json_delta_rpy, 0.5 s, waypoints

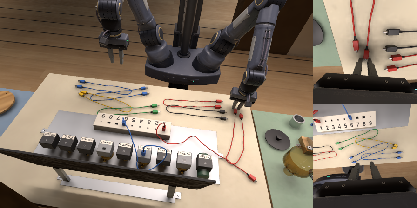R 412 -299 253, 0 0 -100, 0 -100 0, 31. L 380 294 17, -10 1 -99, -13 -99 1, 15. Base. Camera 1106 -40 797, -65 -7 -75, -14 99 3

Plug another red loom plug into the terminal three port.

{"right": {"position": {"x": 0.0, "y": -0.1, "z": 0.0}}, "left": {"position": {"x": -0.1, "y": 0.6, "z": 0.4}, "rotation": {"roll": -0.3, "pitch": -0.4, "yaw": 0.0}, "grip": 0.00}, "base": {"forward": 0.1, "left": -0.1, "turn_left": 0.0}}
